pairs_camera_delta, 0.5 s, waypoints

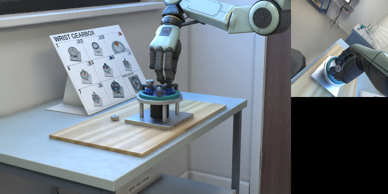R 73 -61 1518, 1 97 23, -40 21 -89, 28, tips 19 33 148, 31 80 149, 8 80 150, -13 48 80. Camera 451, -2 -97 -24

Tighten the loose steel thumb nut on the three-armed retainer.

position x=+0 y=+0 z=+0 rotation rx=+0.0 ry=+2.3 rz=+0.5 grip=-10 thumb thumb_x=+1 thumb_y=+5 thumb_z=+0 index index_x=+0 index_y=-6 index_z=+0 middle middle_x=+1 middle_y=-4 middle_z=+0 ring ring_x=+0 ring_y=+0 ring_z=+0
